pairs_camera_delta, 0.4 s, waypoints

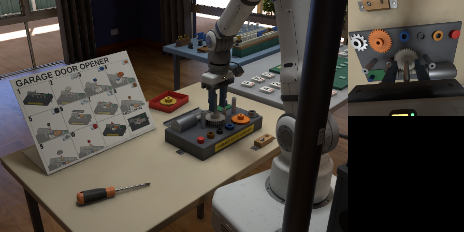R 145 -35 1269, 2 90 44, -73 32 -60, 40. Base. Camera 645, -3 -90 -44

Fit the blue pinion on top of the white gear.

position x=+35 y=+33 z=-26 rotation rx=-0.1 ry=+0.1 rz=+0.0
